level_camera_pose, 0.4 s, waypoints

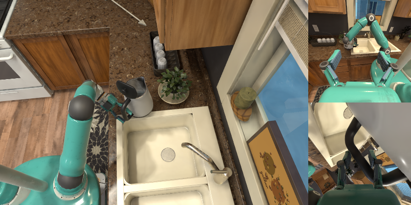R -166 951 479, 73 52 -44, 68 -56 47, 49. L -697 690 479, 100 7 -6, -6 -1 -100, 96. Camera 2009, -2 86 51, 100 2 0
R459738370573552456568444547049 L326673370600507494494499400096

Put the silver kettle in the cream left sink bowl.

R474741334549553431580442513043 L326673369600507494494499400096
